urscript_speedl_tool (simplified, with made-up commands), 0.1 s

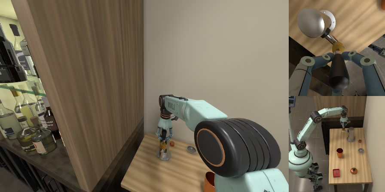R 125 463 496, 0 100 0, -8 0 -100, 19, tips 0 -15 146, 17 10 146, -16 10 146. Camera 727, 0 34 94, 100 0 0

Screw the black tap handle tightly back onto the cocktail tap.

speedl(in_tool([0.000, 0.000, 0.012, 0.00, 0.00, 0.00]), a=5)
rq_move(246)
set_thumb([0.000, 0.000, 0.000])
set_index([0.000, 0.000, 0.000])
set_middle([0.000, 0.000, 0.000])
